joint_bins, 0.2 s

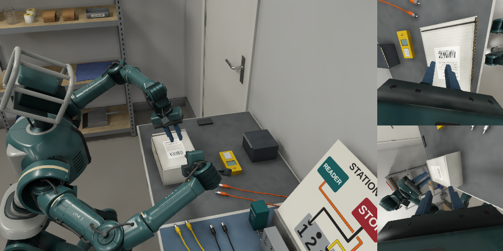R joints 94 56 -71 75 -37 88 27, 500 -226 1042, -4 86 -50, 2 -50 -86, 40. L joints 118 11 -93 82 -79 86 -36, 495 -25 1004, 30 -8 -95, -90 30 -31, 25. Torso joints 245. Base. Camera 298 -1069 1796, 19 80 -57, 97 -23 0

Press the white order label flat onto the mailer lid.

128 128 128 128 128 128 128 93 135 150 133 144 133 136 124 93 128 128 128 128
